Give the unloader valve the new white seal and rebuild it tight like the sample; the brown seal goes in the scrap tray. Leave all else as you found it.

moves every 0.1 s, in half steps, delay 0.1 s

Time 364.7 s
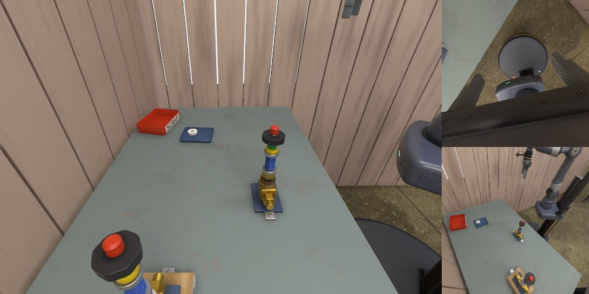C534 R595515438500600501560499580110e658453381

hold
B502498504
B507493513
R501500502 B514487527
B522480540
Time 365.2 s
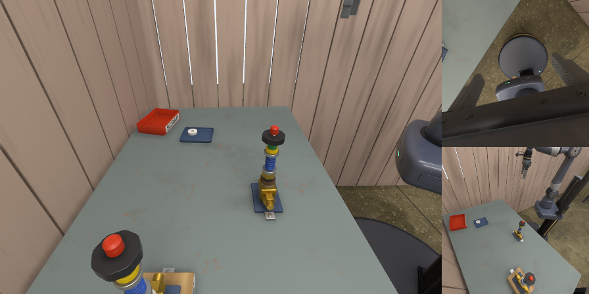C534 R593514438500600501557499582110e658453383

B528475551
B533471561
B536468567
B539466572
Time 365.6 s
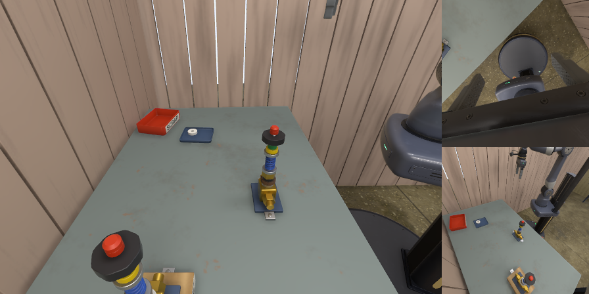C534 R579515440500600501543499590110e652453395

B541465575
B541465575
B539467572
B536469566
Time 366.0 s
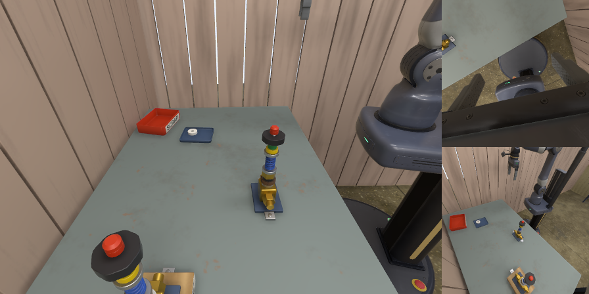C534 R559515440500600501522499598110e641453412

B532472558
B526477548
B519483537
B512489524
